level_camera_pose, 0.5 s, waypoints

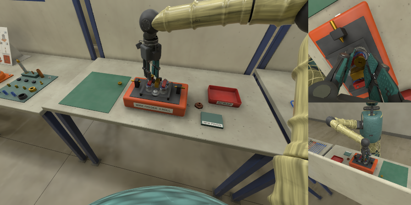R -14 377 597, 0 100 0, 83 0 56, 32. Base. Head -7 44. Camera 531, 0 70 72, 100 0 0
R497594399500600500583500556032 B500500500 E500500

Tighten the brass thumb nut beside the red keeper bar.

R496594399500600500492500600032
